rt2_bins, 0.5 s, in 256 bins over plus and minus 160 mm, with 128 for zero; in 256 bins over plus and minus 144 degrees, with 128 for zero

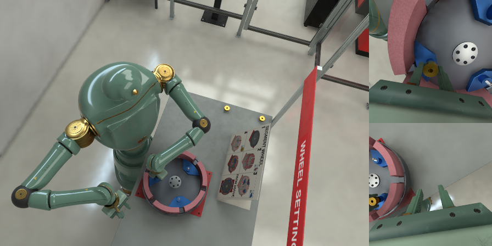R 404 -303 1030, 37 8 -93, 20 -98 0, 39. L 352 -61 941, 0 0 -100, 100 9 0, 35. Base. Camera 654 -259 2307, -28 34 -90, 68 73 6

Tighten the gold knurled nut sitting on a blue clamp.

0 128 128 128 128 128 128 166 127 128 129 128 128 112 198 128 128 128
